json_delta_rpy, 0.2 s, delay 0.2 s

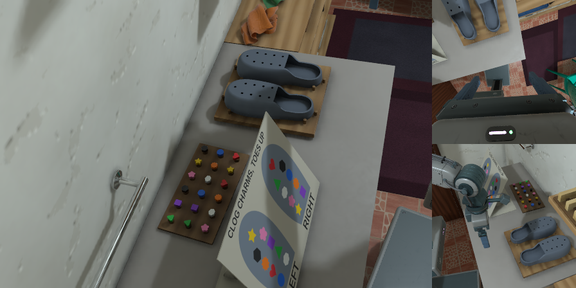R 450 -159 373, 0 0 -100, 0 -100 0, 110. Base. Camera 188 1098 1272, 36 -53 -77, -88 -47 -8

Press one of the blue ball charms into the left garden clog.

{"arm": {"position": {"x": 0.2, "y": 0.5, "z": -0.1}}, "base": {"forward": 0.0, "left": 0.0, "turn_left": 5.2}}
